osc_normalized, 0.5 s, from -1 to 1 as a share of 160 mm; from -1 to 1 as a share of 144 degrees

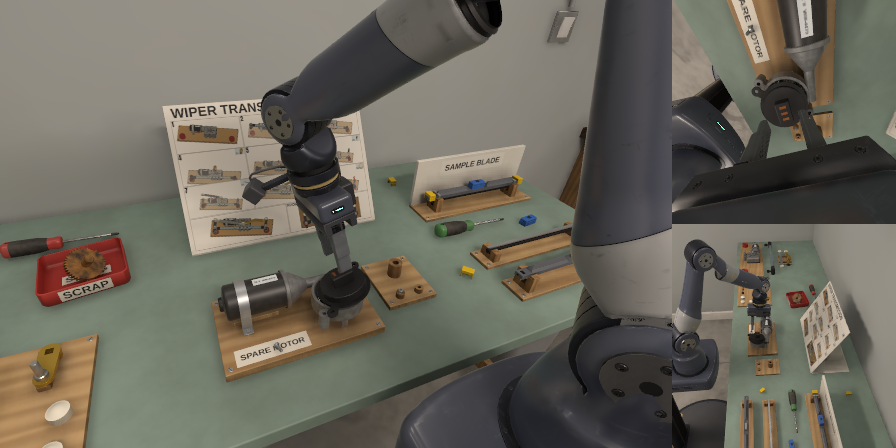R 382 158 1000, -12 -22 -97, 99 4 -13, 42. Base. Camera -22 348 1359, 75 -35 -56, -40 -92 4

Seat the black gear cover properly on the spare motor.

[-0.008, -0.036, -0.125, -0.005, 0.002, -0.009, 0.23, 0.000, 0.000, 0.000]
